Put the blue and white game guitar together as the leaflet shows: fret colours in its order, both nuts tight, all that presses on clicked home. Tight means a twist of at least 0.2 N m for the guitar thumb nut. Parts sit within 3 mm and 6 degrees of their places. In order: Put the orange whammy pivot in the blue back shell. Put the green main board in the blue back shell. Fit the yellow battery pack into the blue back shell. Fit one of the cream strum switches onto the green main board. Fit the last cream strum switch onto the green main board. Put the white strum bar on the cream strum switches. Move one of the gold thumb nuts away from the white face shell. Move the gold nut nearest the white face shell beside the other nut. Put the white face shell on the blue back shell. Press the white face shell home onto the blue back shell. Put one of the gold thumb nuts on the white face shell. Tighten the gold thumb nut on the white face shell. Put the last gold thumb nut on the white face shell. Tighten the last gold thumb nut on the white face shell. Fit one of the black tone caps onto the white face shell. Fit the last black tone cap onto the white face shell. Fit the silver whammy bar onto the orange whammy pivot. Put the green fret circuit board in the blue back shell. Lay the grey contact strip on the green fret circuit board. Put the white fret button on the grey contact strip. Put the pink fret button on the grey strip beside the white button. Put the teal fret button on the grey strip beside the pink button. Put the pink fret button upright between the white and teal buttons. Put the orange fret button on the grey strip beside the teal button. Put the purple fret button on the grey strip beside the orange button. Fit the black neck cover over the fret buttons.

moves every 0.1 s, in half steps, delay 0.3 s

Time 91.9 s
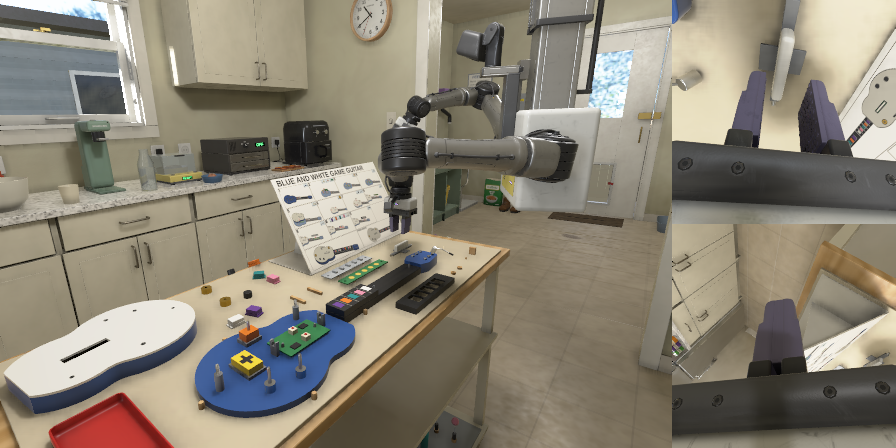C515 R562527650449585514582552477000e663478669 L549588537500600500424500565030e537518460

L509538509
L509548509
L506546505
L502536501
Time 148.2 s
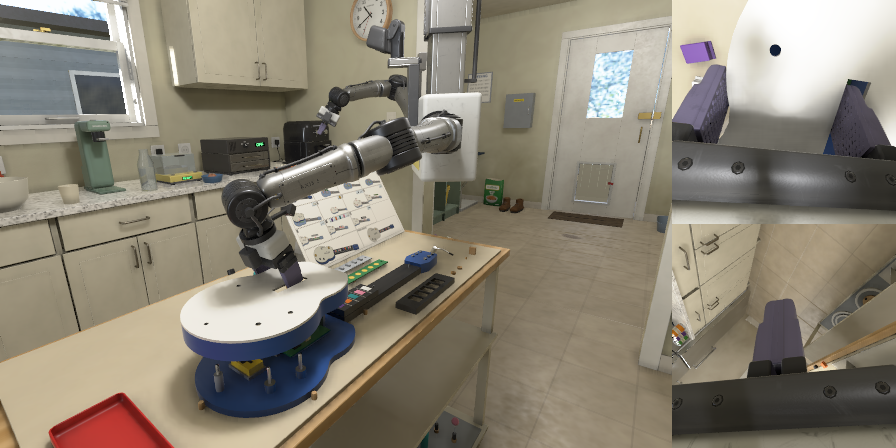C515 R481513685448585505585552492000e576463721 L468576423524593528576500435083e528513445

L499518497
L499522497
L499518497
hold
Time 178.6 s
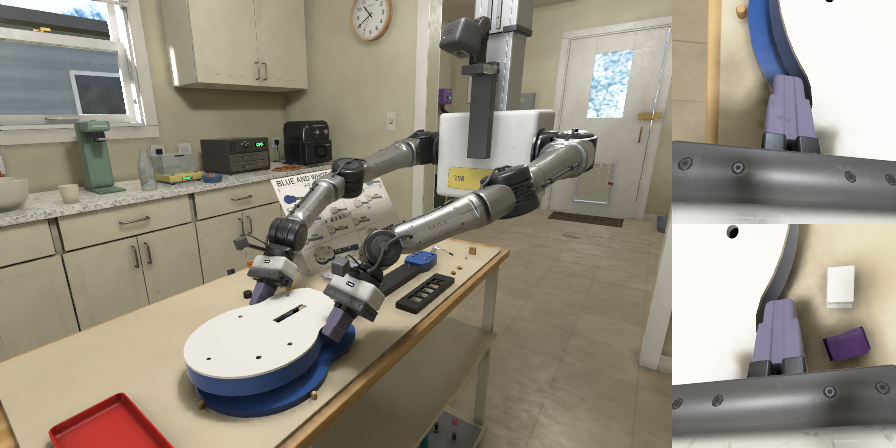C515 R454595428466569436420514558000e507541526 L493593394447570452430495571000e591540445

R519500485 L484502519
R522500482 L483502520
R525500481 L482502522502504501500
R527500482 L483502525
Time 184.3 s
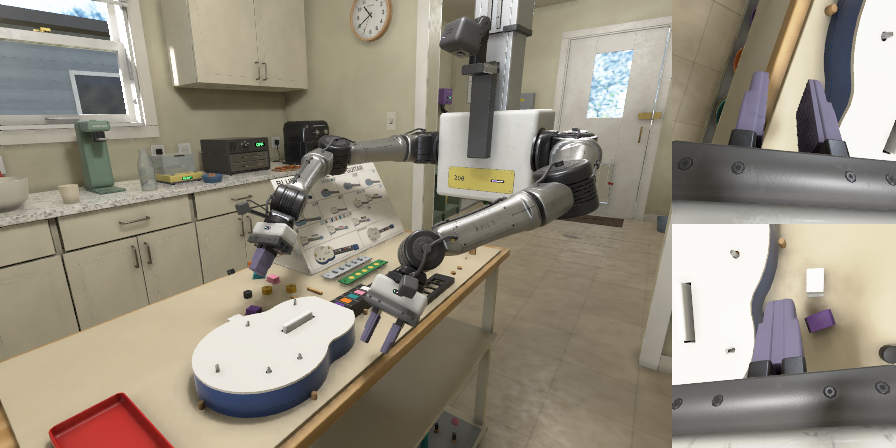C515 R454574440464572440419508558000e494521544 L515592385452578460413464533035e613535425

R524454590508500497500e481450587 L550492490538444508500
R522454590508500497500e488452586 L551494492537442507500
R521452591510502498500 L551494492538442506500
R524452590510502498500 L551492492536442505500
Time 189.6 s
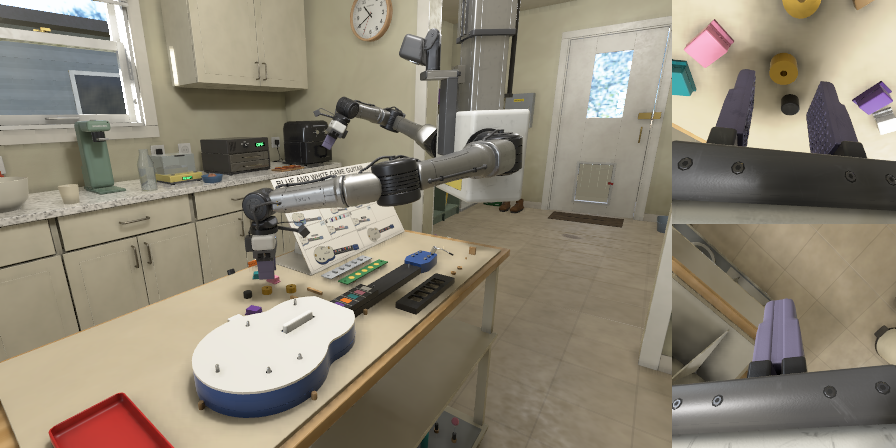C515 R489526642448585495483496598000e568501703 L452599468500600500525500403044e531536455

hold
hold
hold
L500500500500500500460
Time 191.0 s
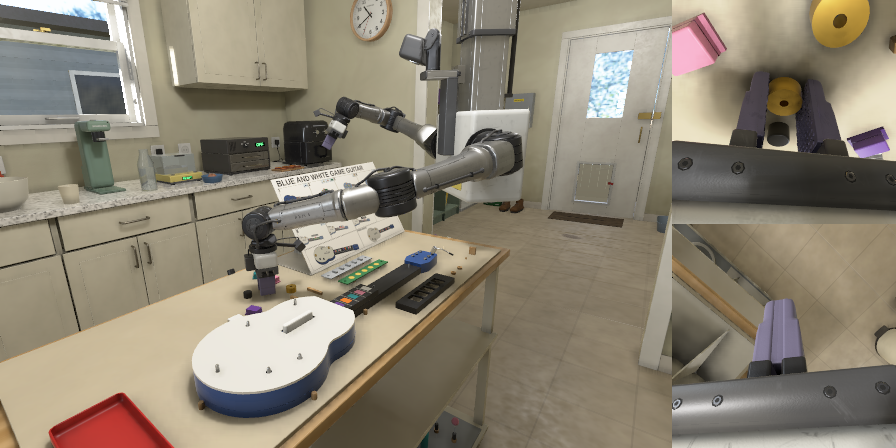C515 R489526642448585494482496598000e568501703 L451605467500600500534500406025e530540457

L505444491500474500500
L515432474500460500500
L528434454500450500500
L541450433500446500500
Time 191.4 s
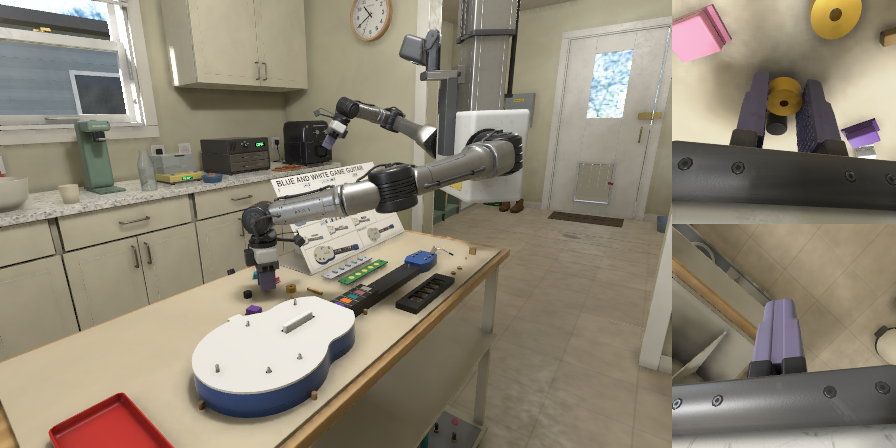C515 R489526642448585494482496598000e568501703 L452598467500600500543500409025e531535454

L548474419501444498500
L551490413501444498500e548488441
L553498413501444498500e550490445
L550500415500446500500e555496449
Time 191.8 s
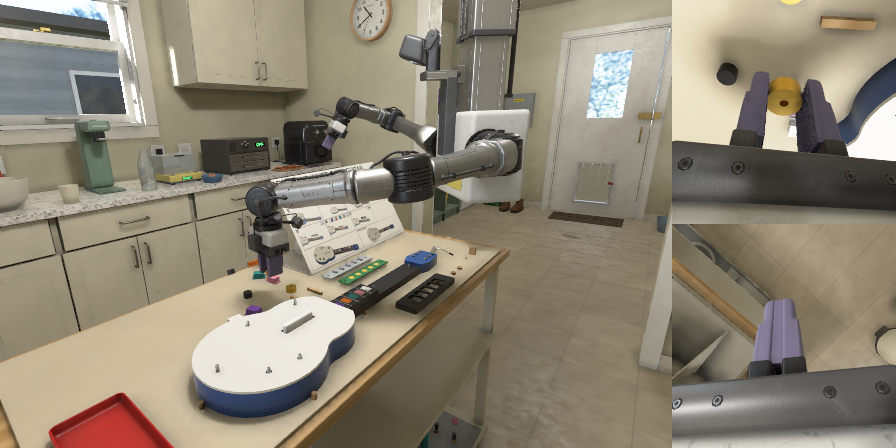C515 R489526642448585494482496598000e568501703 L460587453500600500575500433025e540530441

L548502419500450500500e547496456
L540502435500460500500
L526498457500472500500
L512500477500486500500
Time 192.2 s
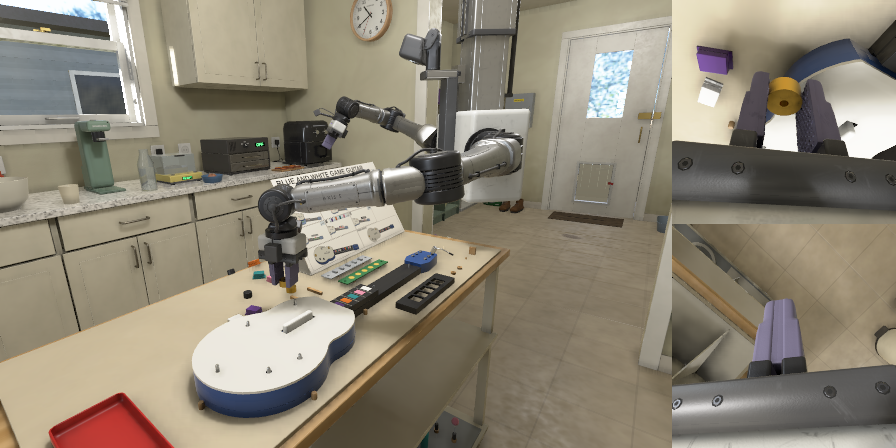C515 R489527642448585494482496598000e568501703 L471587434500600500595500469025e551528430

hold
L501500498500498500500
hold
hold
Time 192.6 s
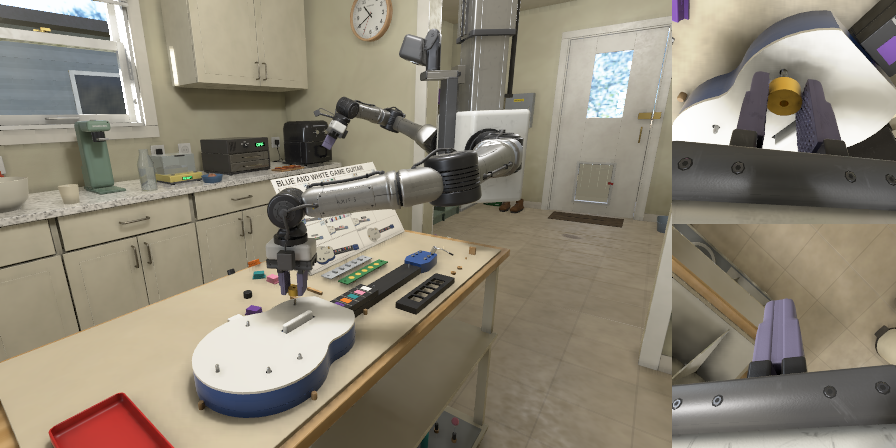C515 R489526642448585494482496598000e568501703 L474587428500600500598500481025e555528427

L500506500
L500514500
L501516503
L501514503
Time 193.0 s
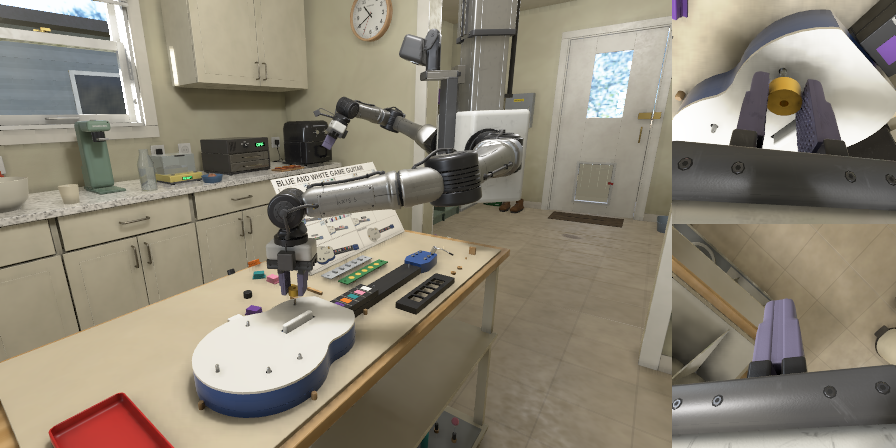C515 R489526642448585494482496598000e568501703 L474588428500600500598500482025e555528427

L500514500
L501514498
L500514500
L500508500
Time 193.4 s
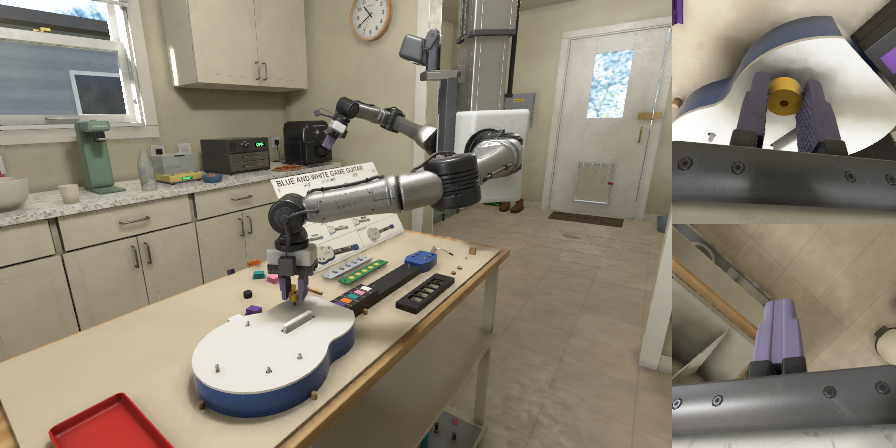C515 R489526642448585494482496598000e568501703 L474590428500600500598500482025e555530427

hold
hold
hold
hold
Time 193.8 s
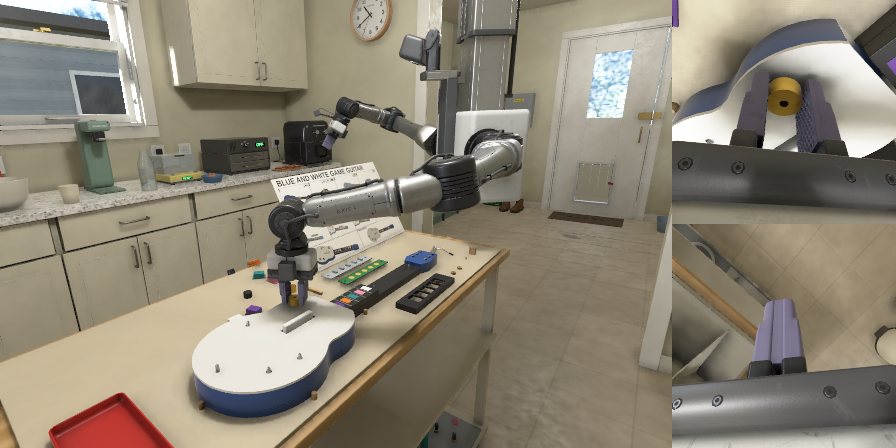C515 R489526642448585494482496598000e568501703 L474592428500600500598500482025e555530427

hold
L502502501
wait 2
L502502501500546500500
L502502501500590500500
L502502501500604500500e500498500
L502502501500604500500
L502502501500606500500
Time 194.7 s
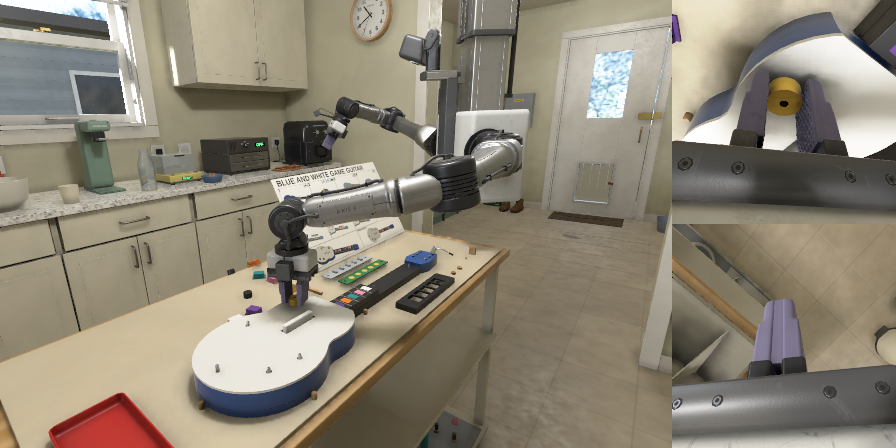C515 R489526642448585494482496598000e568501703 L474592428500600500582500443025e555531427

L501502503500606500500
L501502503500606500500e497496501
L501502503500606500500
L501502503500606500500
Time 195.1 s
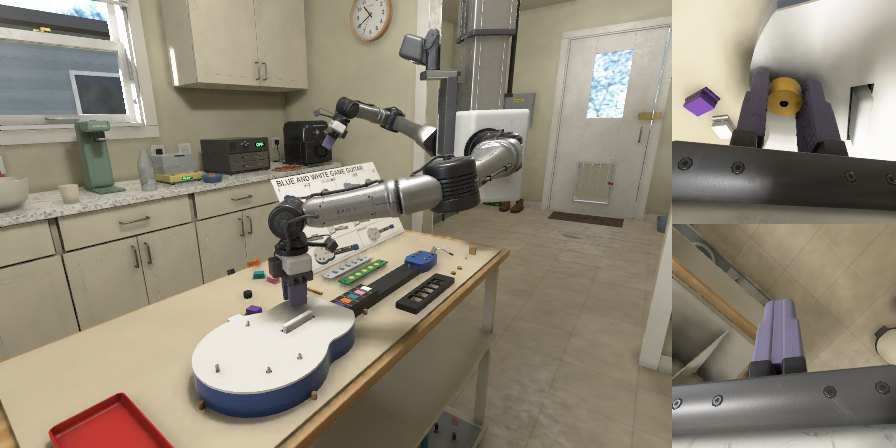C515 R489526642448585494482496598000e568501703 L474592428500600500525500403025e555531427

L501502503500606500500
L503502504500606500500e503496499
L503502504500606500500
L503502504500606500500
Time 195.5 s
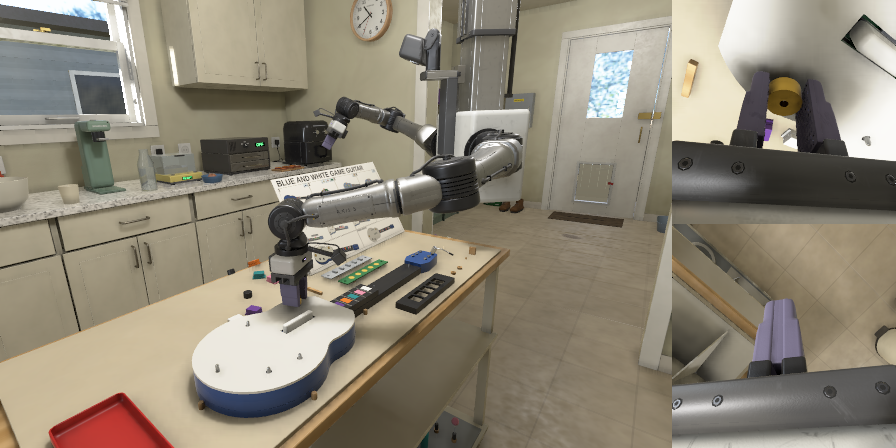C515 R489526642448585494482496598000e568501703 L474592428500600500440500420025e555531428

L503502504500606500500
L503502504500606500500
L503502504500606500500e498496499
L503502504500606500500
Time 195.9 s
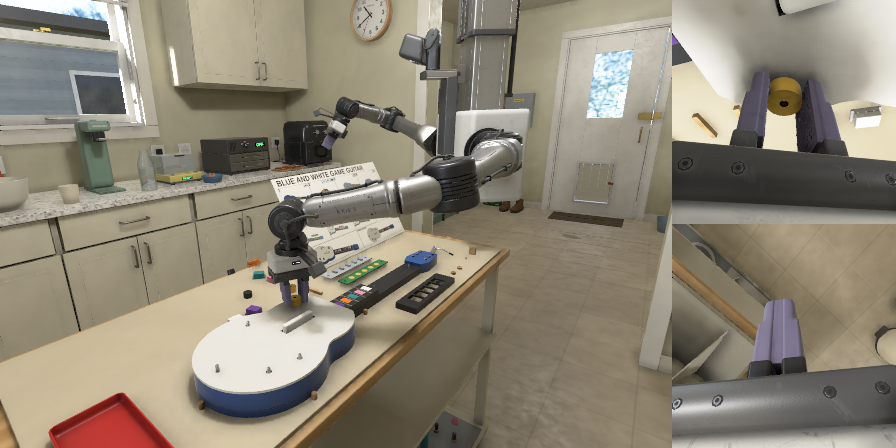C515 R489526642448585494482496598000e568501703 L474592428500600500402500478025e555531428

L503502504500606500500
L504502502500606500500
L505502503501606498500e503494499
L504502502501606498500
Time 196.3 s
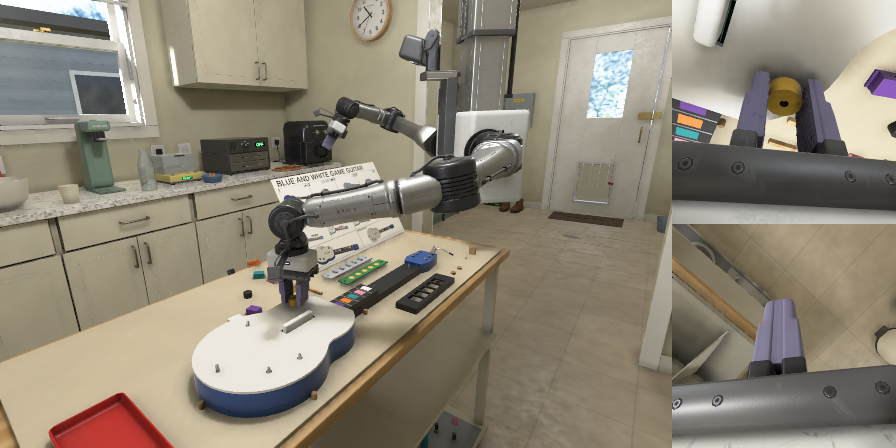C515 R489526642448585494482496598000e568501703 L474592428500600499422500563025e555531427

L504502502500598500500
L504502502500562500500
hold
hold
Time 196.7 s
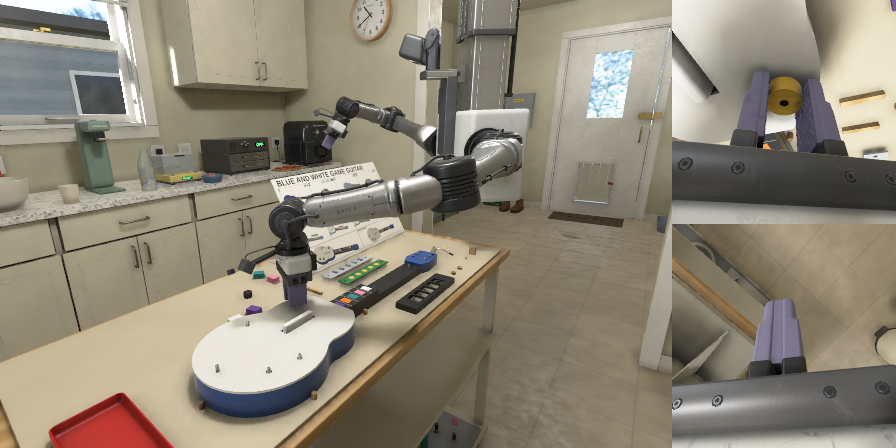C515 R489526642448585494482496598000e568501703 L475592428500600499485500599025e555531427

hold
L502502501500500500510
hold
hold
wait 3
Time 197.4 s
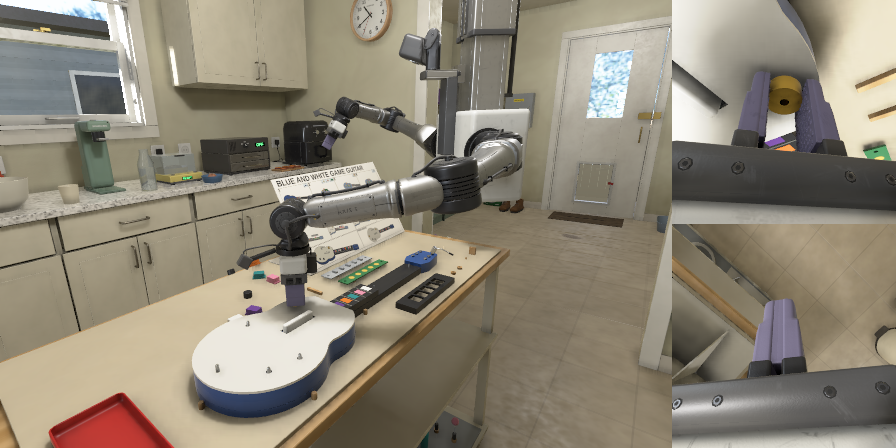C515 R489526642448585494482496598000e568501703 L475592428500600500489500599024e555531427

L498498499500476500500
L497498501502434501500
L499500502502406501500e496496500
L499500502501398498500
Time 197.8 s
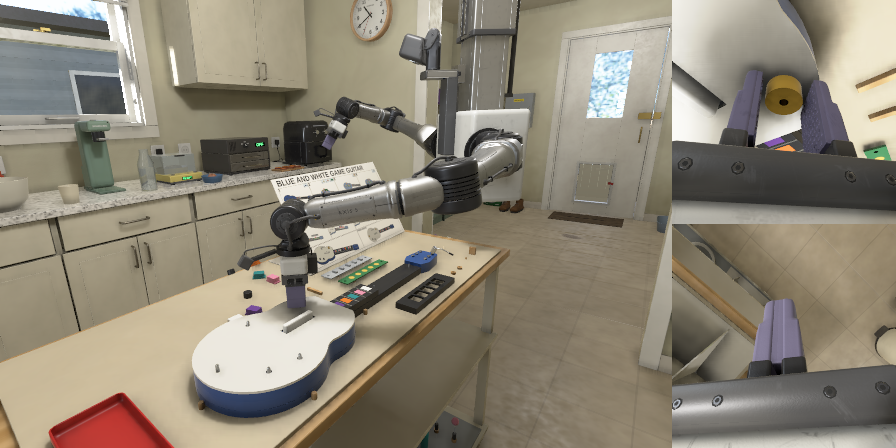C515 R489526642448585494482496598000e568501703 L475593428500600500482500598034e555532427

L498498499501396498500
L500500500500396500500
L500502500500398500500e500498500
L500500500500396500500
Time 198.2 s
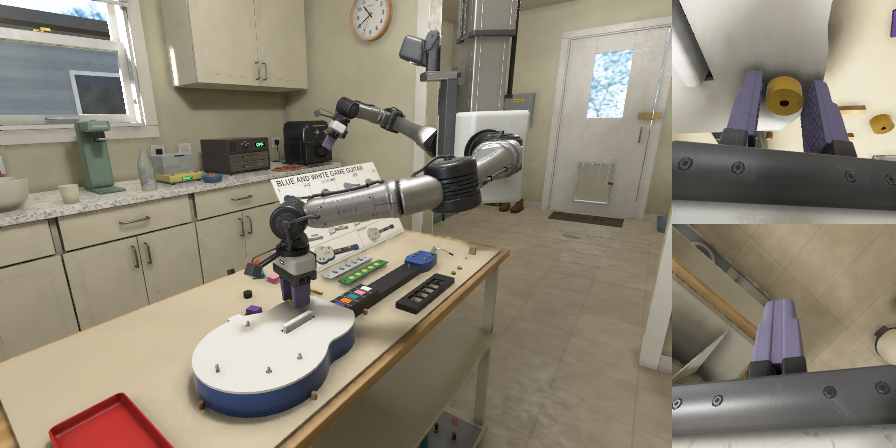C515 R489526642448585494482496598000e568501703 L475592429500600501420500560034e555531427

L500498500500396500500
L500500500500396500500
L500502500500396500500e497496501
L500500500500396500500
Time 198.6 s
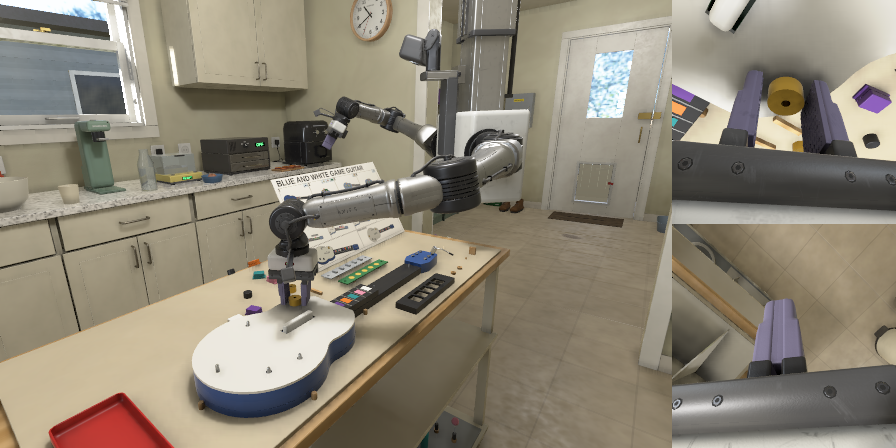C515 R489526642448585494482496598000e568501703 L475592429500600500401500486034e555531427

L500498500500396500500
L500500500500396500500
L500502500500398500500e497498501
L500500500500398500500
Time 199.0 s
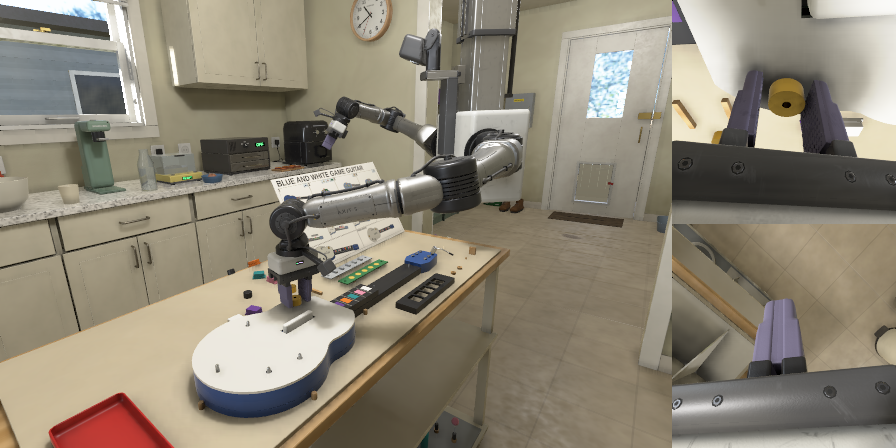C515 R489526642448585494482496598000e568501703 L475592429500600500432500426034e555531427

L500498500500396500500
L500500500500396500500e502494501
L500502500500396500500
L500500500502396501500
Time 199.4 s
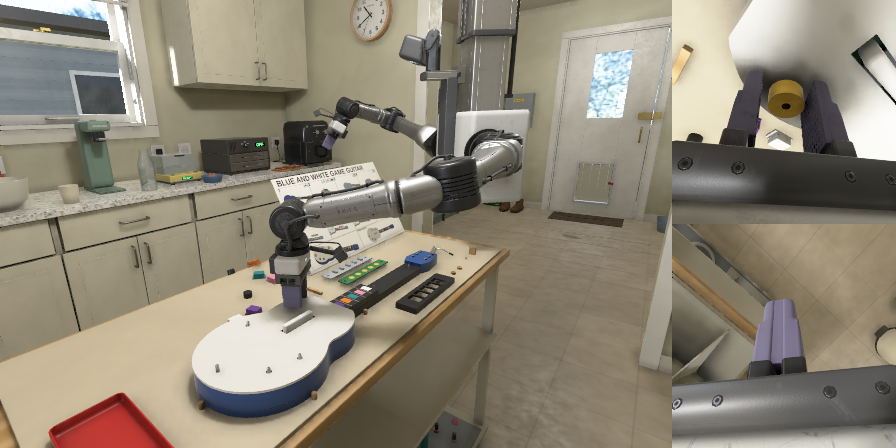C515 R489526642448585494482496598000e568501703 L475592429500600500514500401034e555531427

L503502499500398500500
L501500498500398500500e500496500
L500498500500396500500
L499498502500396500500
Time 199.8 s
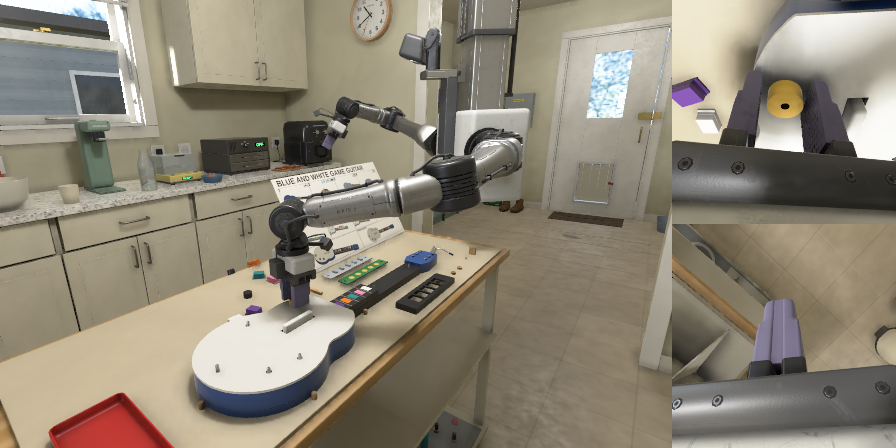C515 R489526642448585494482496598000e568501703 L475593429500600500580500440034e555531427

L500500500500396500500
L500502500500398500500e502494501
L500500500500398500500
L500498500500396500500
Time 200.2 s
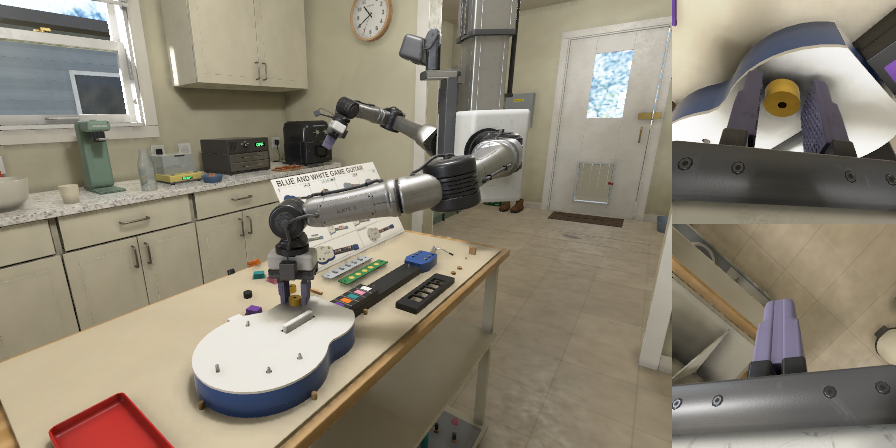C515 R489526642448585494482496598000e568501703 L475593429500600500600500504034e555531427

L500500500500420500500
L500502500500462500500
L500500500500490500500
hold
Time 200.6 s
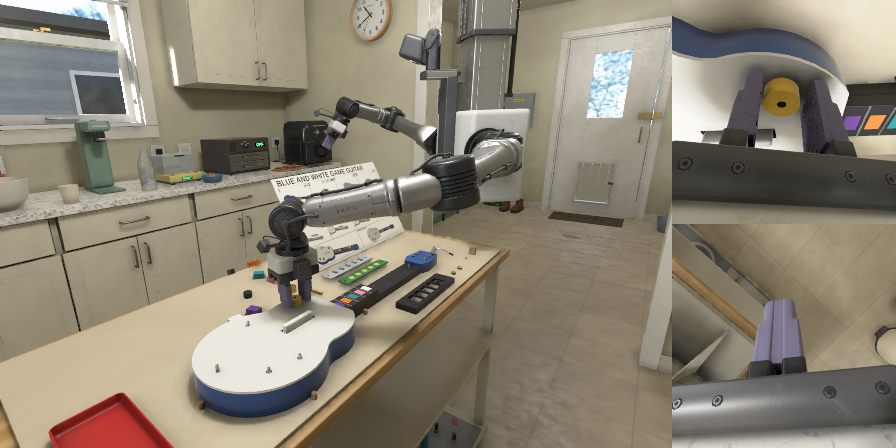C515 R489526642448585494482496598000e568501703 L475593429501600500566500575034e555530428

L500500500
L500500500500500500466
hold
hold
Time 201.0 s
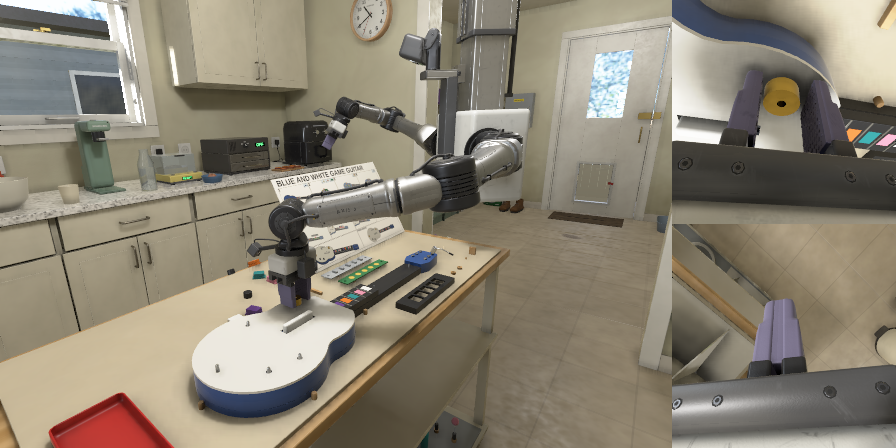C515 R489526642448585494482496598000e568501703 L475593429501600500562500578034e554531428

hold
hold
hold
L501500503500524500500
L501500503502566501500e498496499
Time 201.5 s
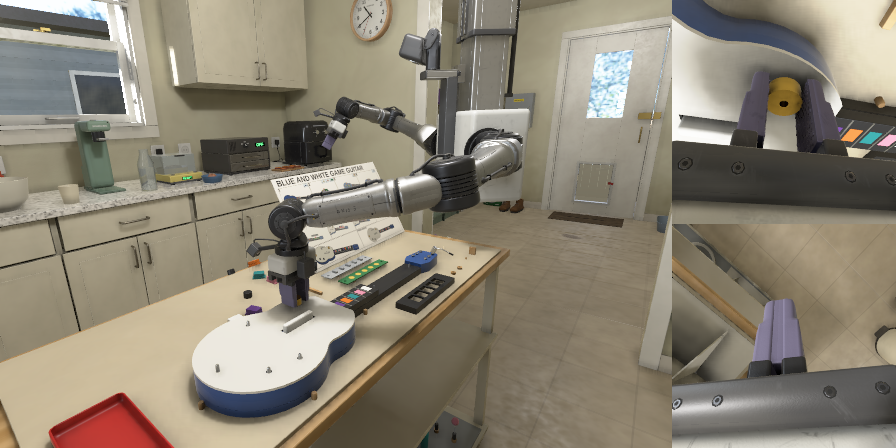C515 R489526642448585494482496598000e568501703 L474592428500600500562500579024e554531428

L501500503502596501500
L501500503500604500500
L501500503500604500500
L501500503502604501500e498500499
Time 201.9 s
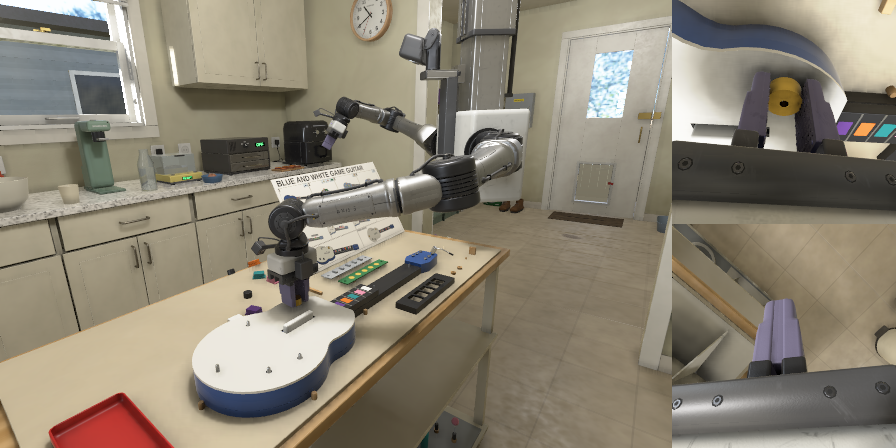C515 R489526642448585494482496598000e568501703 L474592428500600500584500555024e555530427

L501500503500604500500
L501500503500606500500
L501500503500604500500e503498499
L501500503500602500500
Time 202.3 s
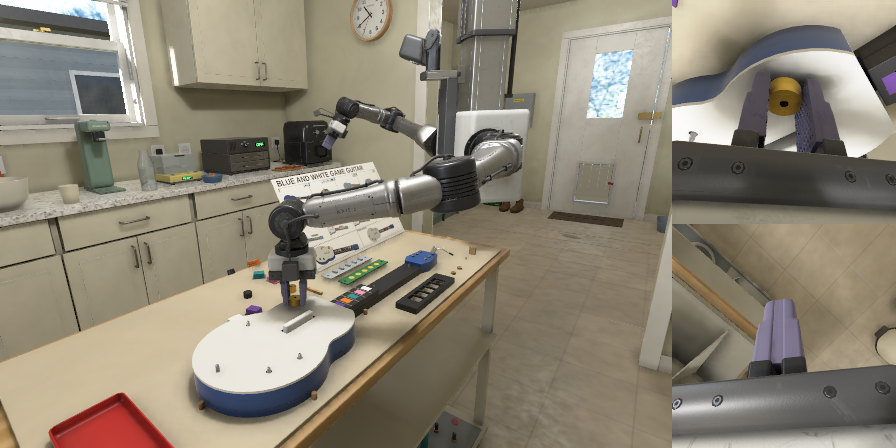C515 R489526642448585494482496598000e568501703 L474593428500600500595500470024e555531427

L501500503501604498500
L501500503501604498500
L501500503500604500500e503496499
L501500503500604500500
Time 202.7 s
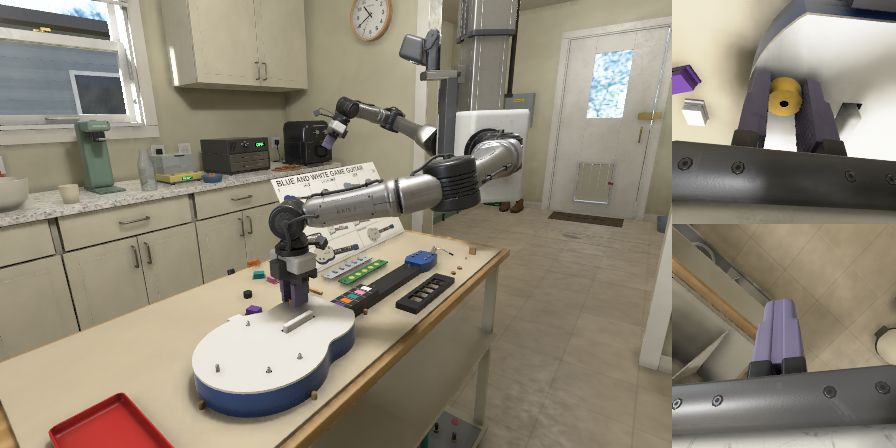C515 R489526642448585494482496598000e568501703 L474593428500600500546500411024e555531427

L501500503500604500500
L501500503500604500500
L501500503500604500500e500496500
L502500501500604500500
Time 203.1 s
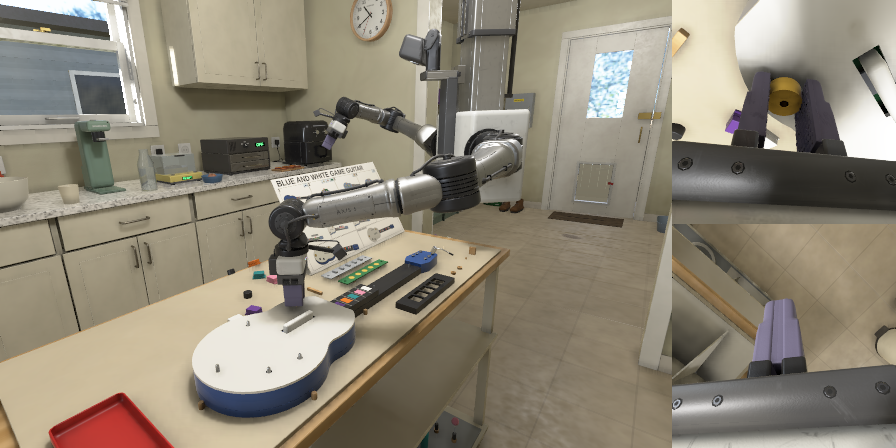C515 R489526642448585494482496598000e568501703 L474593428500600500479500402024e555531427

L502500501500604500500
L502500501500604500500
L501500503500604500500e500500500
L501500503500604500500
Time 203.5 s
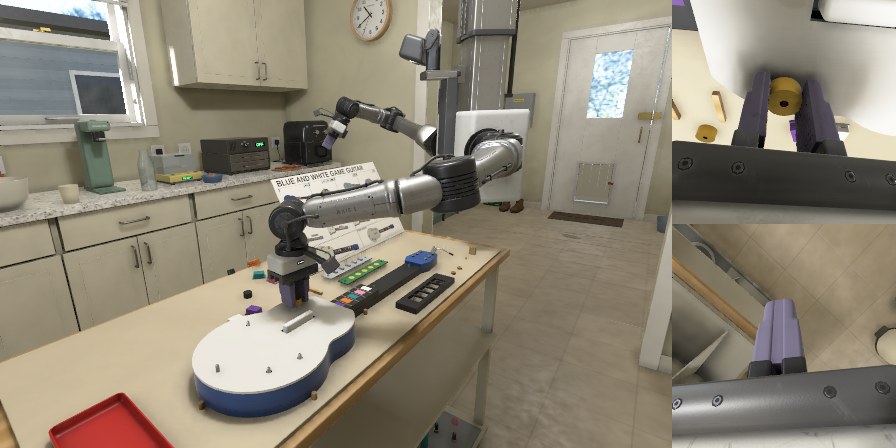C515 R489526642448585494482496598000e568501703 L474593428500600500416500446024e555531427

L501500503500604500500
L502500501500602500500e503496499
L502500501500604500500
L501500503500604500500
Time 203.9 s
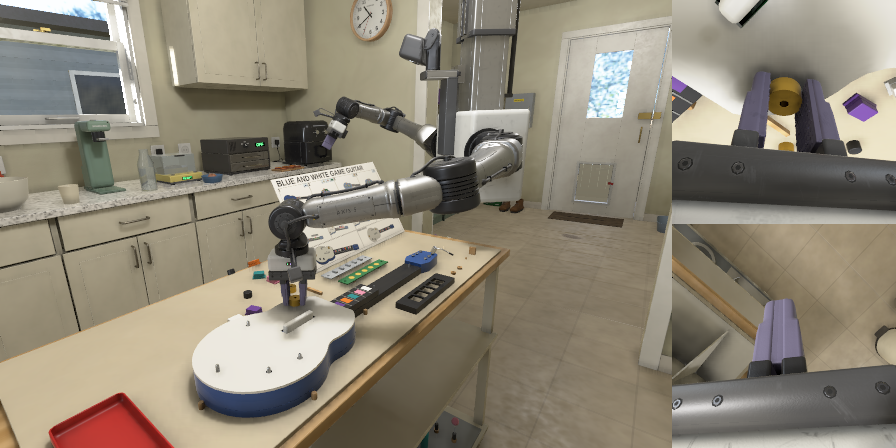C515 R489526642448585494482496598000e568501703 L474593428500600500405500531024e555532427

L501500503500604500500
L501500503500604500500e500496500
L501500503499580502500
L501500503500538500500
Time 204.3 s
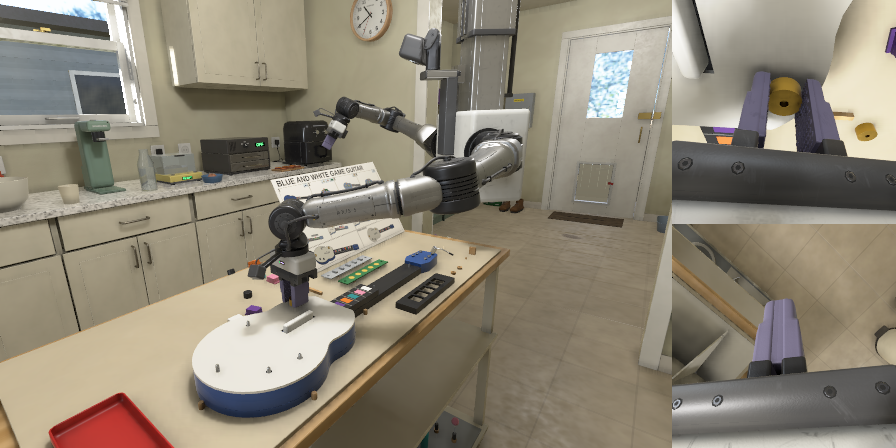C515 R489526642448585494482496598000e568501703 L474593428500600500446500584024e555532427

L501500503500510500500
hold
hold
L500500500500500500500
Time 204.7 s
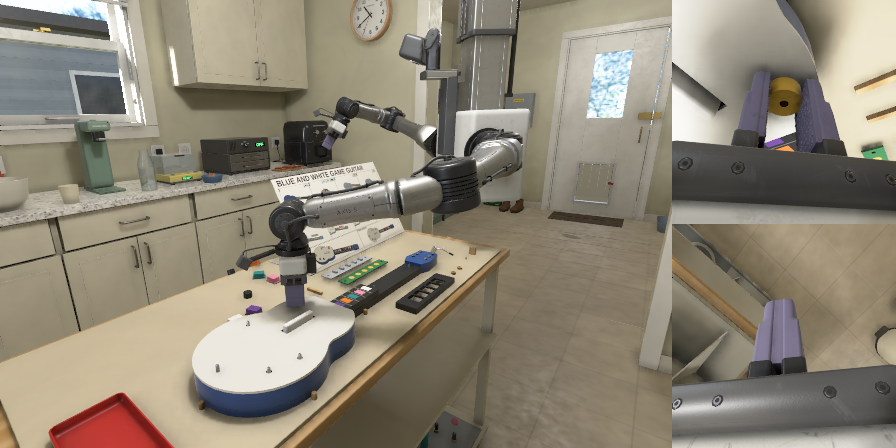C515 R489526642448585494482496598000e568501703 L474593428500600500490500599024e555531427

hold
hold
hold
L499500502500500500510
hold
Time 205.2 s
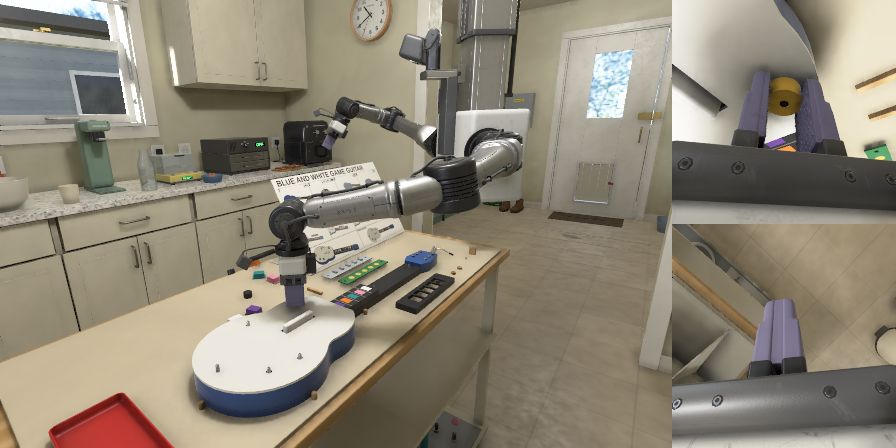C515 R489526642448585494482496598000e568501703 L474593428500600500490500600024e555531427

hold
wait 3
L501500498500482500500
L503500499500442500500
L502500501500410500500
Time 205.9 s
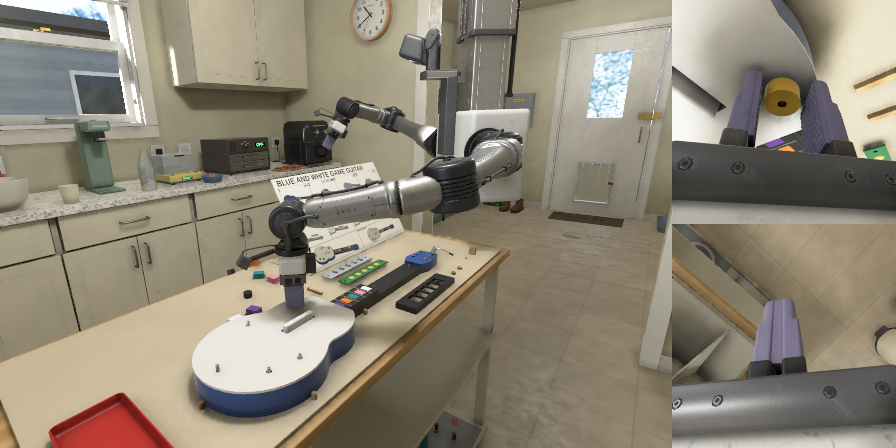C515 R489526642448585494482496598000e568501703 L474593429500600500490500600034e555531428

L500500500500398500500e500498500
L500500500500396500500
L500500500500396500500
L500500500500396500500e497498501
